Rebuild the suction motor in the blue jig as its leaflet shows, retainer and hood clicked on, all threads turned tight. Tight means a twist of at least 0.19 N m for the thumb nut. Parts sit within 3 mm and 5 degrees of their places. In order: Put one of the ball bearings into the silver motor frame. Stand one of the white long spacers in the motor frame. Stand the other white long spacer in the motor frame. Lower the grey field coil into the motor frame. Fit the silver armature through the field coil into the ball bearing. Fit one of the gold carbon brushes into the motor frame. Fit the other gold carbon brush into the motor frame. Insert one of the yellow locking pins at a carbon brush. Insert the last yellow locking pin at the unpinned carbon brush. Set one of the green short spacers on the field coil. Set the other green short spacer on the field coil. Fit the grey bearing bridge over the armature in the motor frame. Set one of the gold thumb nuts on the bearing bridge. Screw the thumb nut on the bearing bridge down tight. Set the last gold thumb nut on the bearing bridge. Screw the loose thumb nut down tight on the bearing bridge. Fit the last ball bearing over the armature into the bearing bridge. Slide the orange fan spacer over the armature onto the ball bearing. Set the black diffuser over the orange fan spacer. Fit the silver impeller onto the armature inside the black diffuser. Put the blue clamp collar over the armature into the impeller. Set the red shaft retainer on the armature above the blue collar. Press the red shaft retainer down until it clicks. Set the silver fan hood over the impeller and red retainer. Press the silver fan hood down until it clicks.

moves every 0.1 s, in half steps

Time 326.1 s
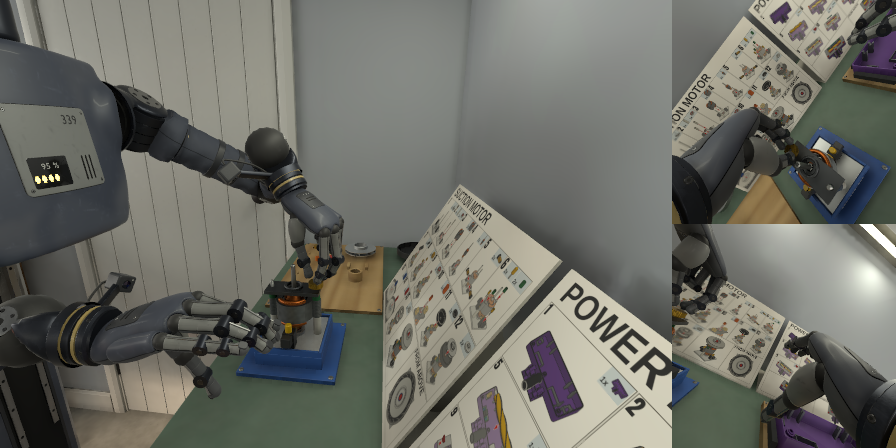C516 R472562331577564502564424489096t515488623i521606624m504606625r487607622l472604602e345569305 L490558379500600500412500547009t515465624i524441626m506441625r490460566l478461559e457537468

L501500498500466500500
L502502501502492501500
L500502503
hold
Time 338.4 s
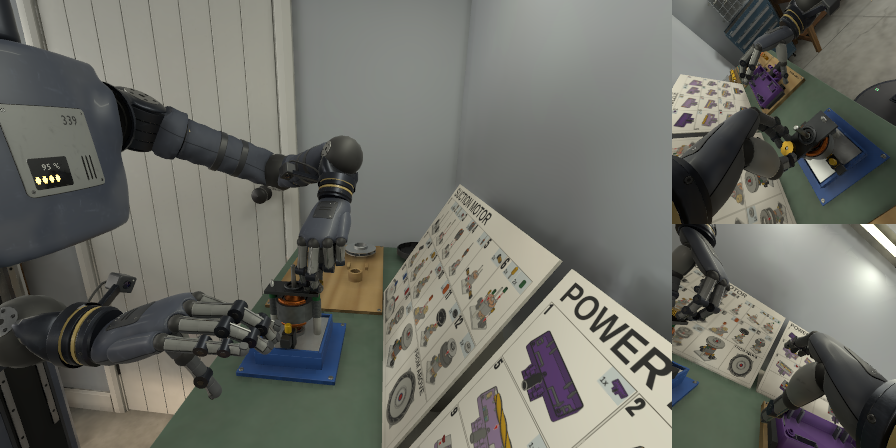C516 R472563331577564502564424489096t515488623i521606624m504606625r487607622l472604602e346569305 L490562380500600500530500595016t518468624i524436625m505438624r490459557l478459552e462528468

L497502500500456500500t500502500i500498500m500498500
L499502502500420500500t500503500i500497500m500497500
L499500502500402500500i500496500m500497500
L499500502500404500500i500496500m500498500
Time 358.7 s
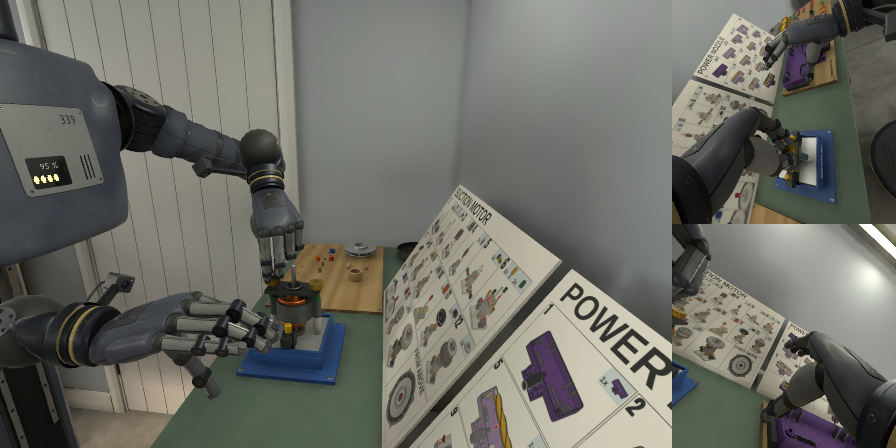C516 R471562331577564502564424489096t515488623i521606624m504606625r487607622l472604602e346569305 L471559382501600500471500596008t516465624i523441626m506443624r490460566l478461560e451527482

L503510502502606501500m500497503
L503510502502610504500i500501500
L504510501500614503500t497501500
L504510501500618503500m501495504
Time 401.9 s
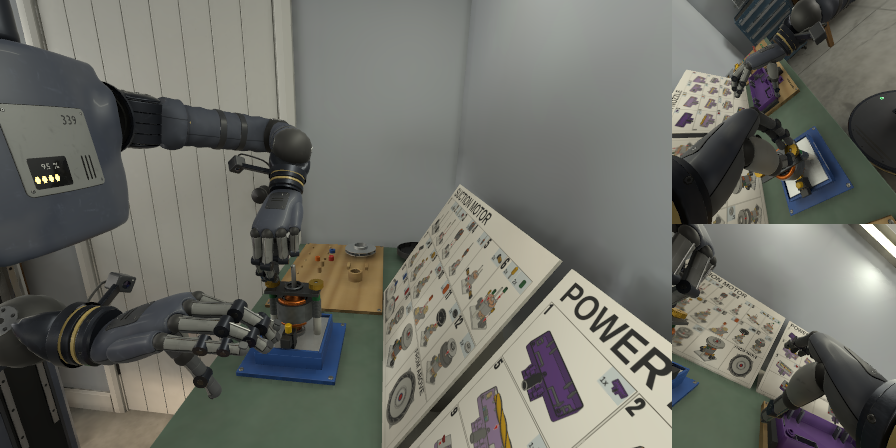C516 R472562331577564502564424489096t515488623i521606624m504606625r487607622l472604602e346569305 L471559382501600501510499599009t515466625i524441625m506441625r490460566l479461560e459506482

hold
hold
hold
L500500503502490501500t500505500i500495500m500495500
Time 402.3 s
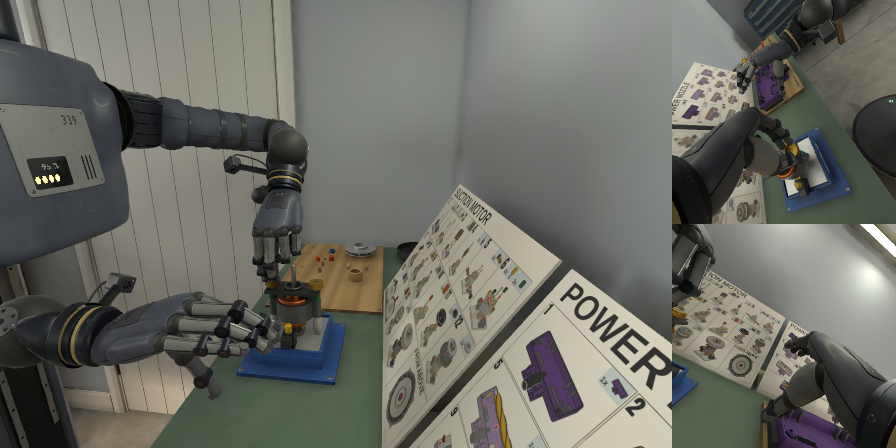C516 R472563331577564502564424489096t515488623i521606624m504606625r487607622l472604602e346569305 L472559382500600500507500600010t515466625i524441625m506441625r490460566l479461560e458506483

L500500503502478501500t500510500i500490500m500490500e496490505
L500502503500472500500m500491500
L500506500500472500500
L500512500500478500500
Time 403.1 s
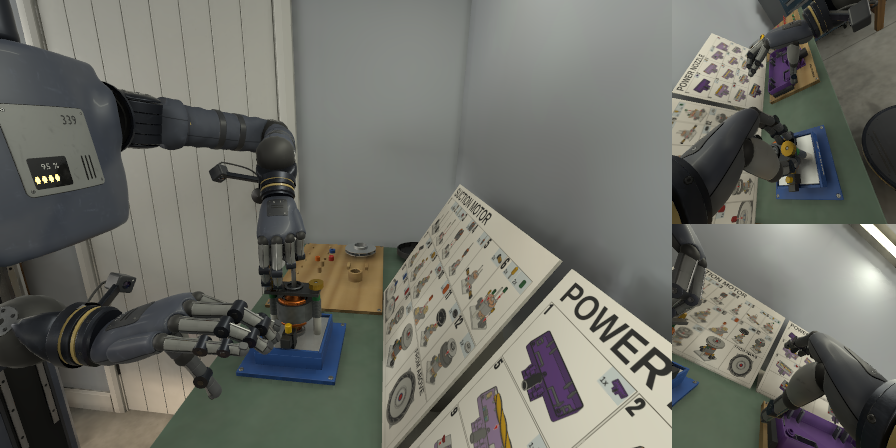C516 R472563331577564502564424489096t515488623i521606624m504606625r487607622l472604602e346569305 L472562382499600500483500599029t515476625i524431625m506431625r490460566l479461560e456507484

hold
hold
Lt500494499i500503500m500504500
Li500504500
L499502502500502500500t500495500i500504500m500505500
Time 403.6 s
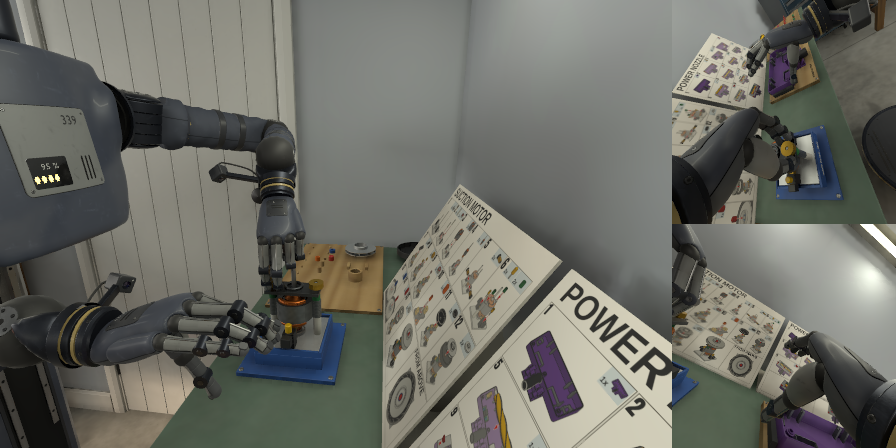C516 R472563331577564502564424489096t515488623i521606624m504606625r487607622l472604602e346569305 L472562382500600500483500599022t515471624i524434625m506434625r490460566l479461560e456507485

L500500500500506500500t501498500i500501500m500501500
L500502500500530500500t501494499i500502499m500501499r500499498l500500499
L500502500500556500500t501494498l500500498
L500500500500570500500t500493498i499503499m500502499r500500497l500500497
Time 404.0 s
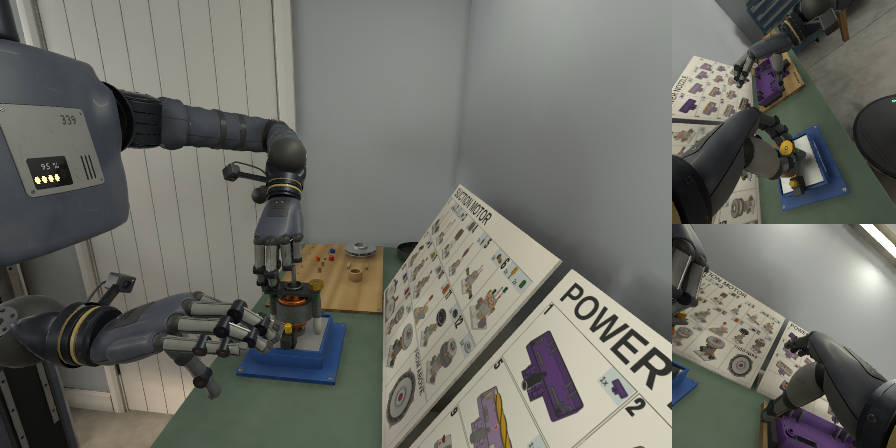C516 R472563331577564502564424489096t515488623i521606624m504606625r487607622l472604602e346569305 L472562383500600500510500599020t516469624i524432625m506435624r490460564l479461558e457506483

L501500498500572500500t500492498i499507499m500503499r500500497
L501500498500572500500t499491498m500504499l500500498
L501500498500572500500t498490497i499509498m500504499r500500497l500499498
L501500498500572500500t497489497m500505499l500499498e534504450
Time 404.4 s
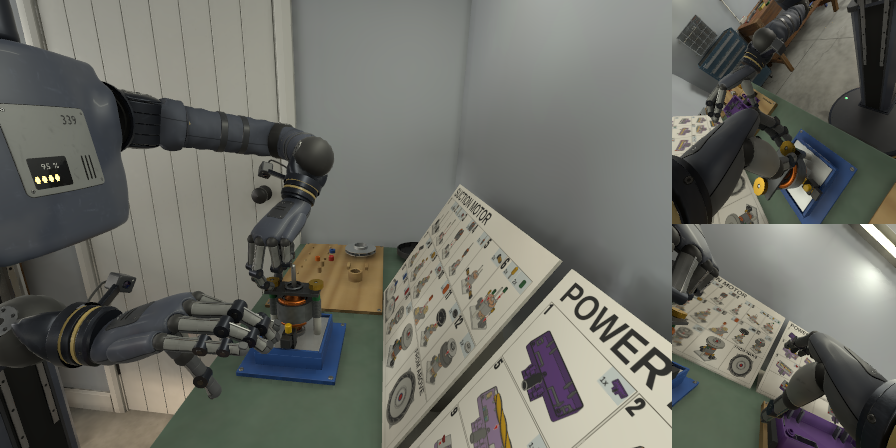C516 R472563331577564502564424489096t515488623i521606624m504606625r487607622l472604602e346569305 L472562382500600500559500581017t518468624i523435625m506436624r491460561l479460555e463509475

L498500499500566500500t497488496i499506498m500506498r500499498l500499498
L498500499500542500500t496487496i499507498r499499498l500499498
L498500499500518500500t496486495i499508498m500506498
L497500500500504500500t495484495r499499498
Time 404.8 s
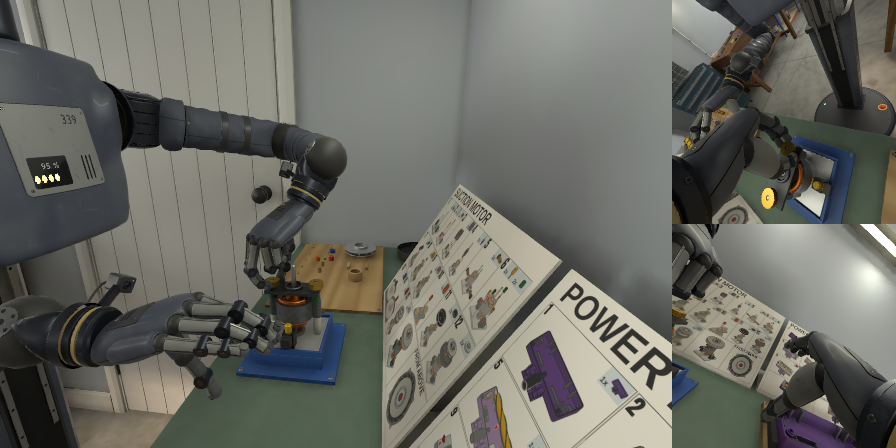C516 R472563331577564502564424489096t515488623i521606624m504606625r487607622l472604602e346568305 L472562382500600500577500563017t519468624i523435625m506438624r490459559l478459553e468509468

Li499509498m500506498r500499499
Lt496487496i500507498m500505498
Lt499496499i500502500m500502500
L500500500500494500500t500501500i500499500m500499500r500501501
L499502502500464500500t500502500i499497500m500498500
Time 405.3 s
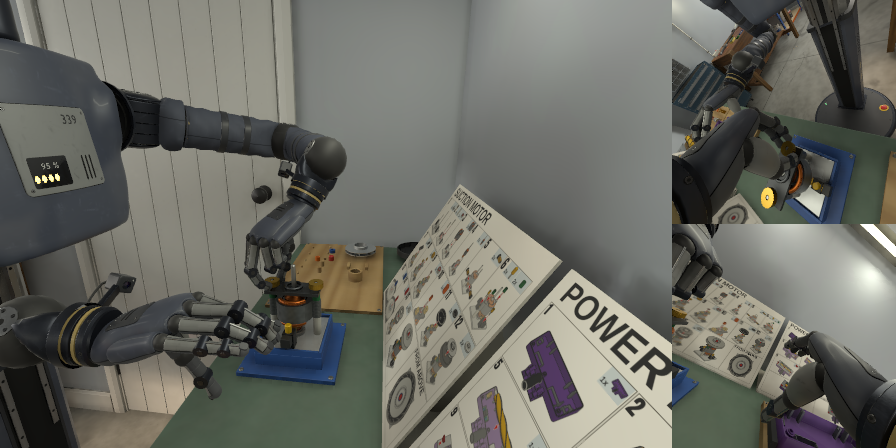C516 R472563331577564502564424489096t515488623i521606624m504606625r487607622l472604602e346568305 L472562382500600501574500567019t519470624i524434626m505437625r490459559l478459553e467509469

L499502502500434500500t500503500i499496500m500496500e469490552
L500502503500420500500
L499500502500418500500t501502500i500499500
L499500502500416500500t501502500m500499500
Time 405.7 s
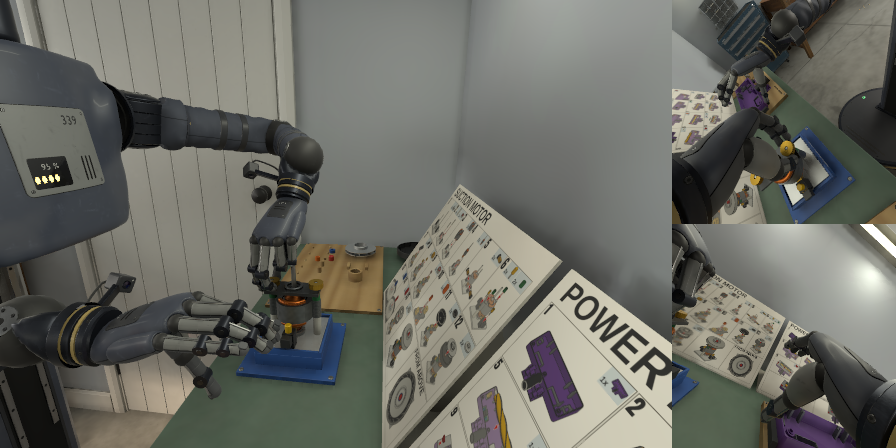C516 R472563331577564502564424489096t515488623i521606624m504606625r487607622l472604602e346569305 L472562382499600501526499597025t519472624i523431626m505434625r490459559l478459553e461507479

L500500500498422499500
L500500500498452499500t500501500m500499500
L498500499500482500500
L501500498t498501500m501499500r500500502l500500502
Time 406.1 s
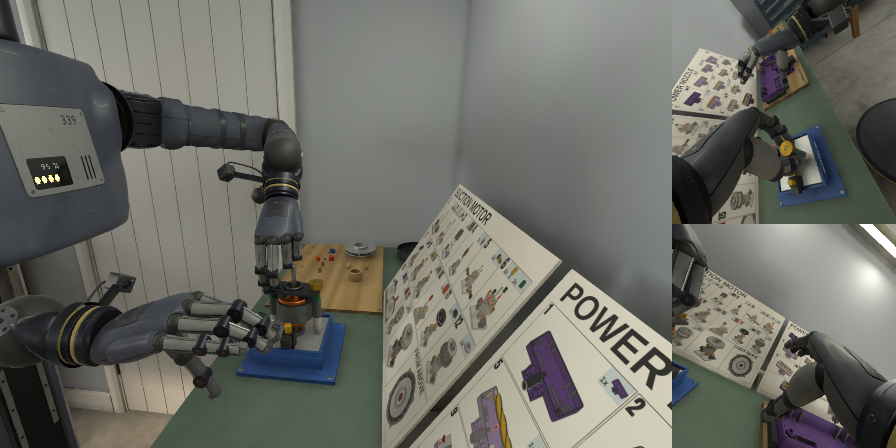C516 R472562331577564502564424489096t515488623i521606624m504606625r487607622l472604602e346569305 L471562382500600500497500600026t519473624i523431625m505433625r490459559l478459553e457506484

L501500498500500500500t497502500i501500500m501499500r500501503l500500503
Lt496497500i501504500m501502501r500500507l501502506
Li501505500m500503501
Li500505500m500504501
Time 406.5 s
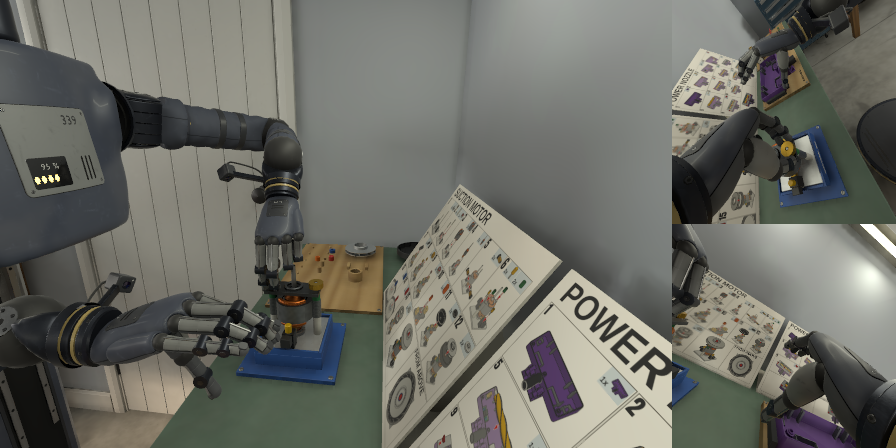C516 R472563331577564502564424489096t515488623i521606624m504606625r487607622l472604602e346569305 L472562382500600500497500600022t515471624i524435626m506435625r490460566l479461559e457506484

L502502501500502500500t500498500i500502500m500501500r500500501
L502502501500508500500t501487497i499507498m500505498r500500498l500500499
L502502501500530500500t503476491i498512495m499510495r500500497l500500497
L500502500502554501500t503472488i497516494m499512494r500500497l501500497
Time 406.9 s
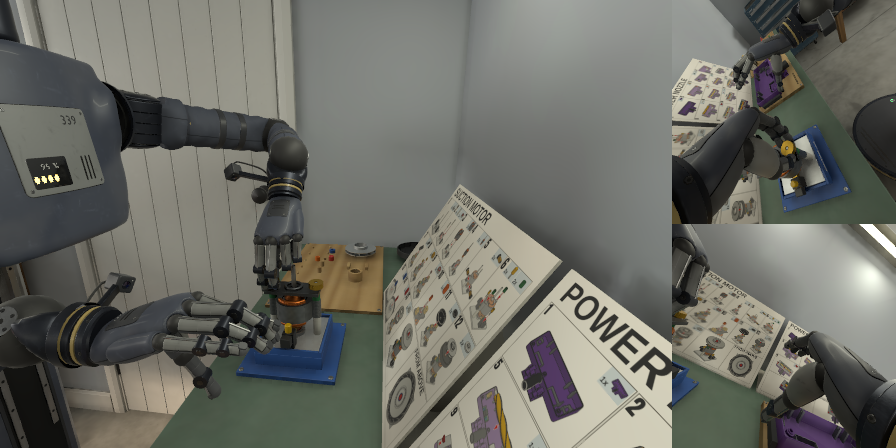C516 R472563331577564502564424489096t515488623i521606624m504606625r487607622l472604602e346569305 L472562382500600500511500599018t517468624i524433626m506438624r490460564l479461558e458506483

L500502500502566501500t502475489r500500497
L498500499500570500500t500474489i498521493m500511495r500500497l501499498e530502462
L498500499500572500500i498522493m500510497r500500497l500500498
L498500499500568500500t495474490m501509497r500500497l500500498
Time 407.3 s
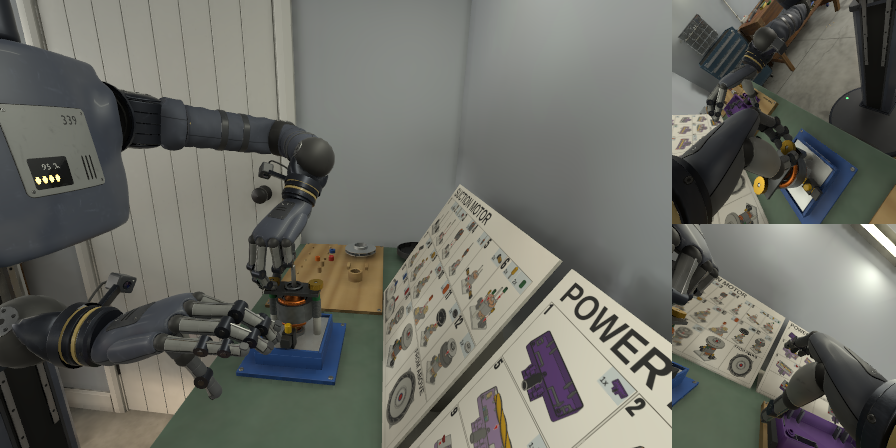C516 R472563331577564502564424489096t515488623i521606624m504606625r487607622l472604602e346569305 L472562382499600500558500582014t521467623i524436625m505440624r490460561l479461555e464507476

L498500499500542500500t494475490i497517495r500500497l500500498
L497500500500516500500t493477491i498515495m501507496l500499498
Lt490482493i499512496m501505498r500499498l500499498
Lt488487495i499510497m501502499r500499498l500499498
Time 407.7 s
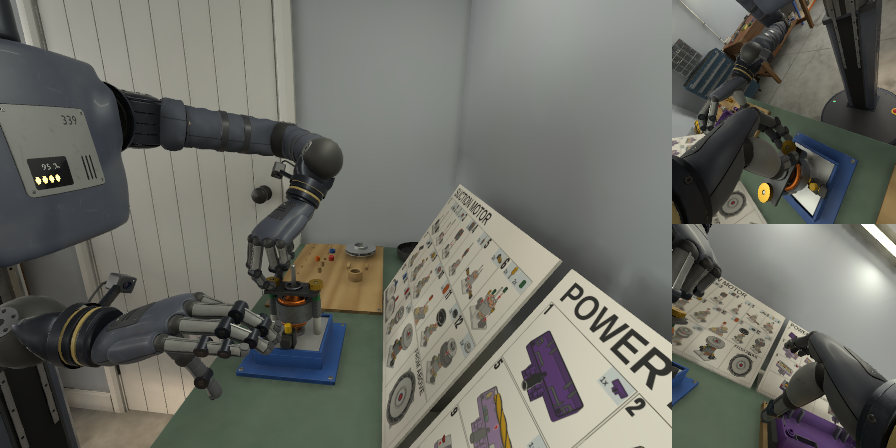C516 R472563331577564502564424489096t515488623i521606624m504606625r487607622l472604602e346569305 L472562382499600500568501574015t519468623i525435626m505440624r490459558l479460552e466508472

Lt492492498i499506499m501501500
L496500502t503497500i499502500m500501500r500501500l500500501
L496500502501492498500t507500500i499500500m499500500r500501501
L495502503501456498500t507501500i500498500m500498500
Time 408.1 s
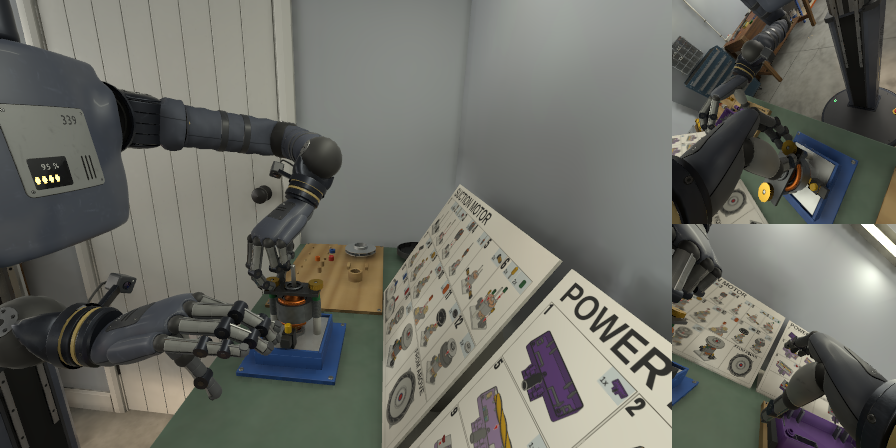C516 R472563331577564502564424489096t515488623i521606624m504606625r487607622l472604602e346569305 L472562382500600501564500577018t518470624i524434626m505440624r490460558l478460553e466508472

L496502505501420498500t505502499i500497499m500497499
L496500505500408500500t503503500i500496500m500495500e461480556
L499500502498410499500t498505500m500494500r500500503l501501502
L501498498498432499500t495504501i499499500m501494501r500500504l500501504
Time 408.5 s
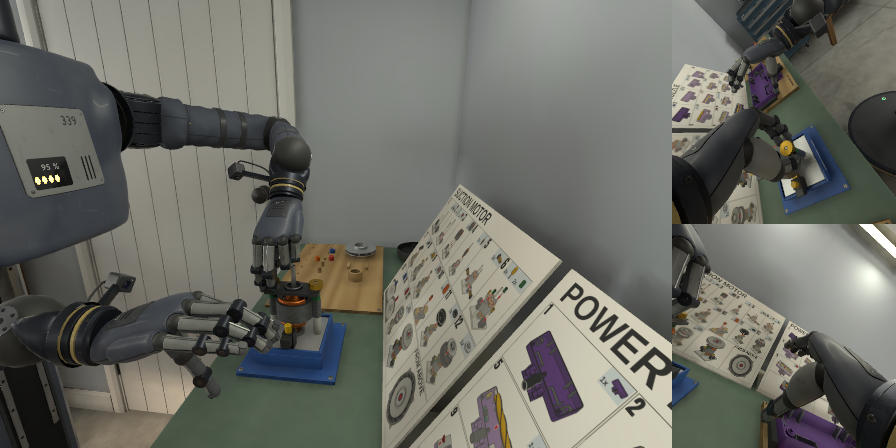C516 R471562331577564502564424489096t515488623i521606624m504606625r487607622l472604602e346569305 L471562383500600501506499600027t520474624i524430626m505433624r491460560l479460554e459505482

L501500498497466500500r500501504
L501500498t496501500m501499501r499499504l500500503
Lr499499504
Lr500499503l501500502
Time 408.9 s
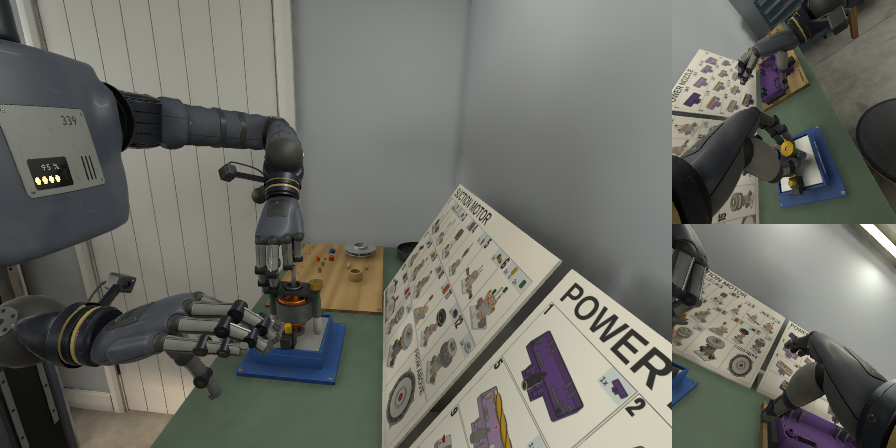C516 R472563331577564502564424489096t515488623i521606624m504606625r487607622l472604602e346569305 L472562382499600500498500600029t516475624i523431626m506431625r490460565l478460558e457504484

Lt499496501i500506500m500504501r500500502l501500502
Lt499496500
Lt500496500i500506500m500505500
L500502500501502498500t500496499i500503499m500502499
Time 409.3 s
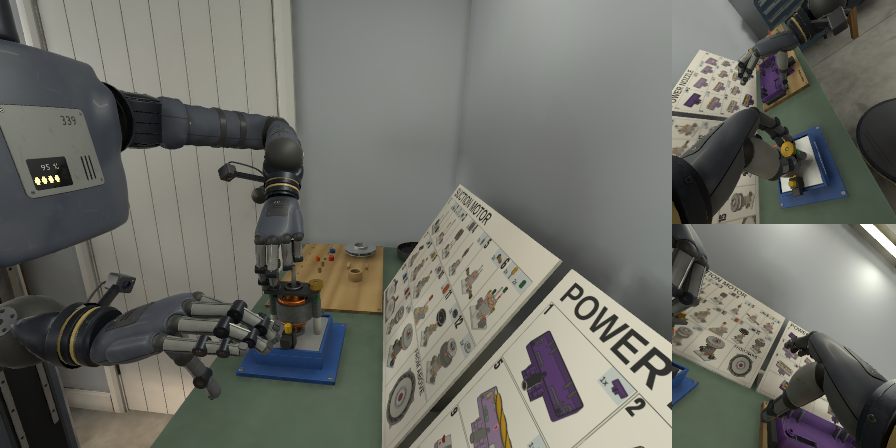C516 R472563331577564502564424489096t515488623i521606624m504606625r487607622l472604602e346569305 L472562382500600500498500600021t515472624i524435626m506435625r490460566l479461559e457504484

L499502502501518498500t501488497i499507498m500505498r500500498l500500499
L500502503502542501500t501493498i500504498m500502499r500500497l500500498
L502502501502560501500t501493498i499506498
L500502500500568500500t500493498m500502499l500500498
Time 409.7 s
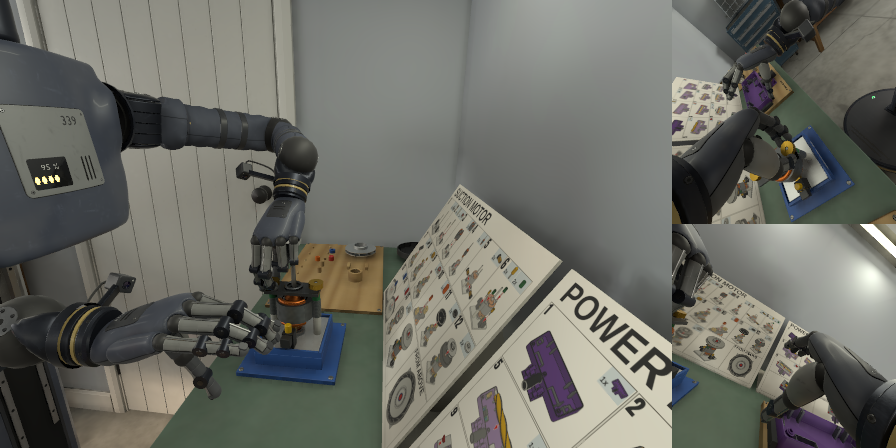C516 R472563331577564502564424489096t515488623i521606624m504606625r487607622l472604602e346569305 L472562382500600501530499595020t517470624i524433626m506437624r490460564l479461557e460505481

L500500500500570500500t498492498i499509498r500499498
L501500498500570500500t497491498i499509498m500503499e533508452
L501500498499554502500t497490498m500505499l500500499
L504500498500526500500t496489497m500506498r500500499
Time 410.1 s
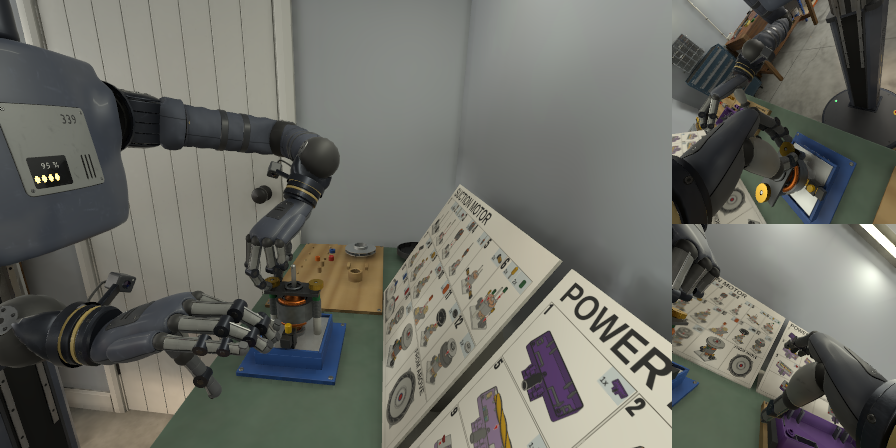C516 R472562331577564502564424489096t515488623i521606624m504606625r487607622l472604602e346568305 L471562382499600500567500575016t520468624i524437625m506436625r490459562l478460556e465507473

hold
Lt494487495i499506498m500506497r500500499l501499499
hold
Lt497493498i500503499m500504499
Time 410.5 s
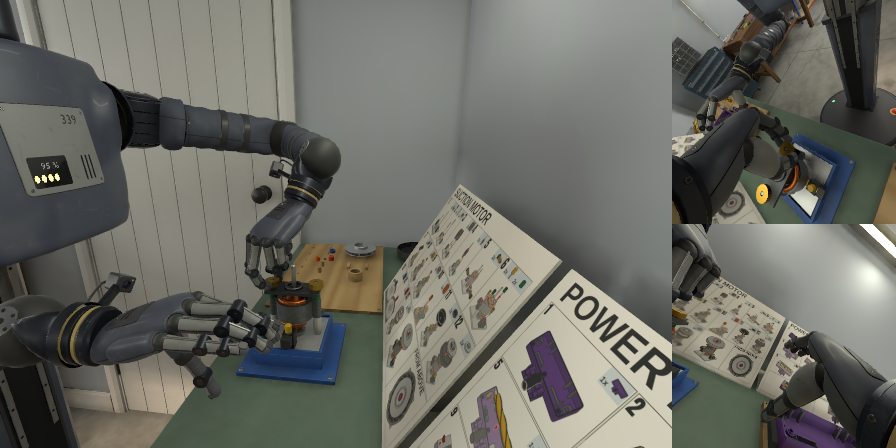C516 R472563331577564502564424489096t515488623i521606624m504606625r487607622l472604602e346568305 L471562383499600501567500574016t519468623i523437625m506436624r490459561l479460555e466507472

L501500498498500499500t500501500i500500501m500500501l500501501
Lt500502500i500498500m500499500r500500501
L501502498500502500500t499503500i500497500m500497500
L503490500t499503500i500496499m500496499
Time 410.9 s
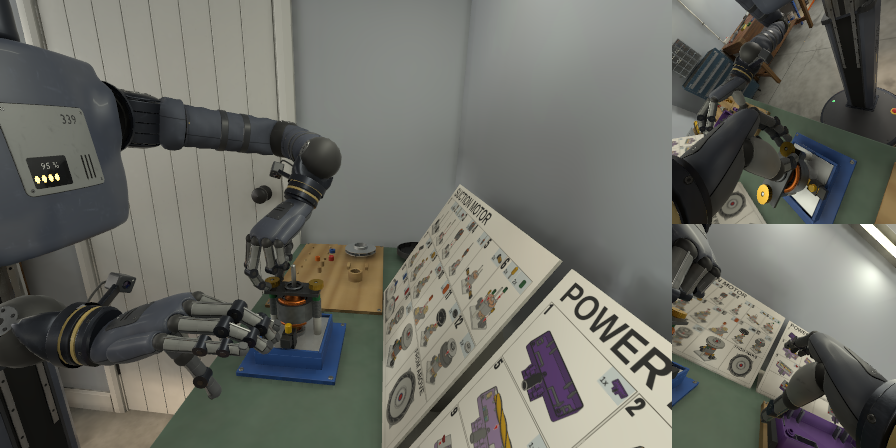C516 R472563331577564502564424489096t515488623i521606624m504606625r487607622l472604602e346568305 L472562382499600500568500573021t520471624i524435625m506434625r490459562l478461556e466508472

L500472500500498500500t499504500i500496500m500495500
L501458506i500497500m500497500
L500454516t497503501r500500502l500500502e494474513
L498458534i500498500e485476526
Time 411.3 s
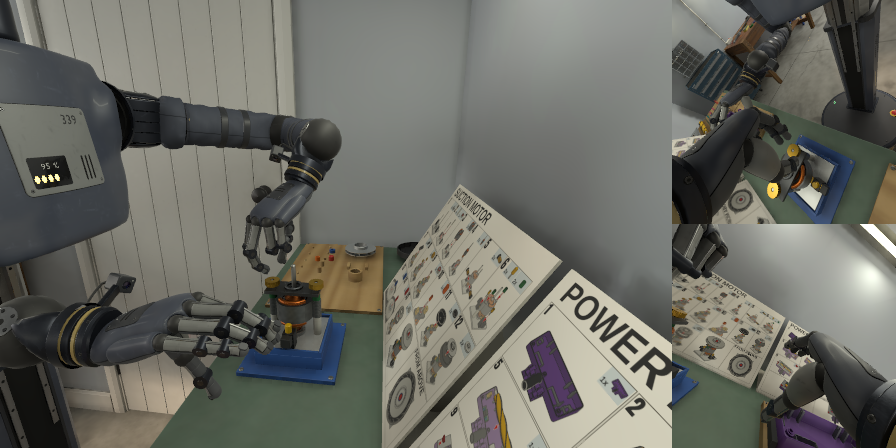C516 R472563331577564502564424489096t515488623i521606624m504606625r487607622l472604602e346569305 L472554384500600500567500574029t518475624i524431625m506431625r490459563l478461557e465504473

L498470557t497502500i500499500m500499500r500500502e470482545
L499482566t498501500m500499501r500500502l500500502e463486550
L499490556e468490541
Re499496504 L500494533l501500501e480498522
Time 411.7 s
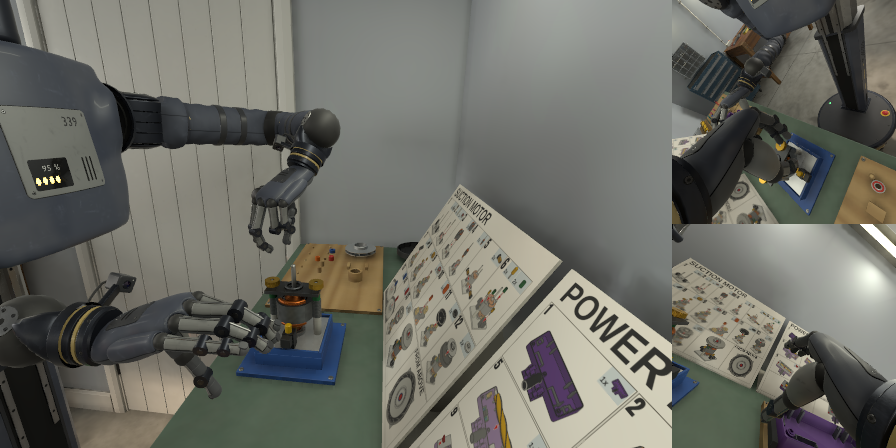C516 R472563331577564502564424489096t515488623i521606624m504606625r487607622l472604602e346569304 L472550397500600500567500574031t516476624i524430625m506430625r490459565l478461559e459501483

L500498513t499500500r500501501
hold
hold
hold
Lt500501500i500498501
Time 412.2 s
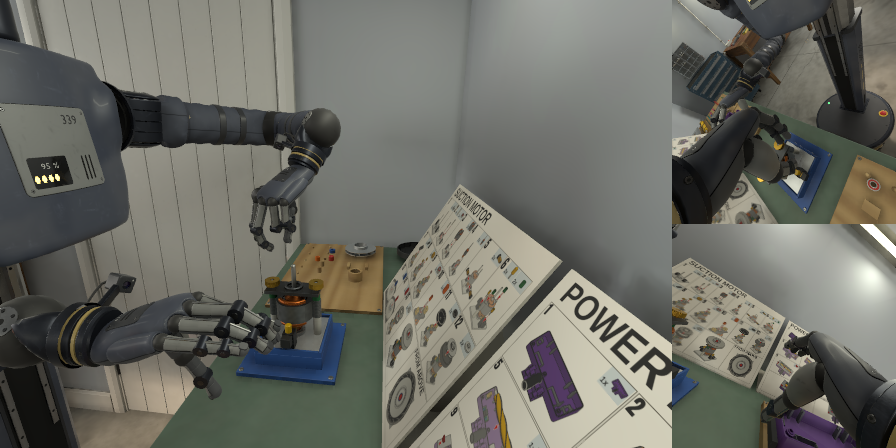C516 R472563331577564502564424489096t515488623i521606624m504606625r487607622l472604602e346569305 L472550397500600500567500574031t515476624i524430625m506430625r490460566l479461559e458501484

Lt500509501i499489502m500509494
Lt500521502i496477502m499522478
Lt500530500i495470499m499523463
Lt500527497i494476496m501516459
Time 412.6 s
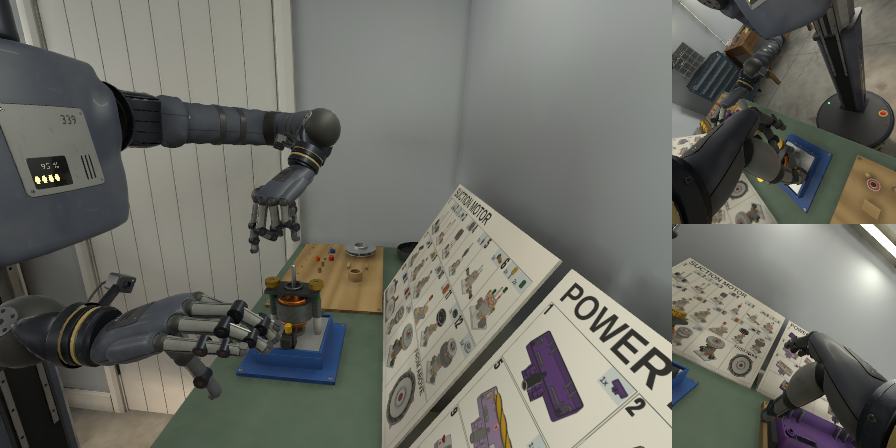C516 R472563331577564502564424489096t515488623i521606624m504606625r487607622l472604602e346569305 L472550397500600500567500574058t515501626i520403626m505454595r490460566l479461559e458501484

Li495487496m501506475
Lm501500488
Lm500500495
hold
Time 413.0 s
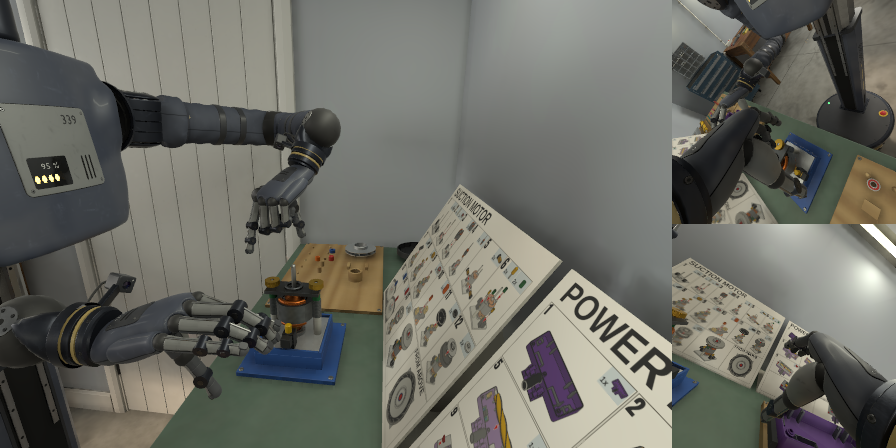C516 R472563331577564502564424489096t515488623i521606624m504606625r487607622l472604602e346569305 L472550397500600500567500574071t515512623i516394623m506456576r490460566l479461559e458501484

Lt500498501i499502501
L499500507500496500500t500486501i499516501
L500502520500486500500t500484500i499518498
L499514537500470500500t500487498i500514496
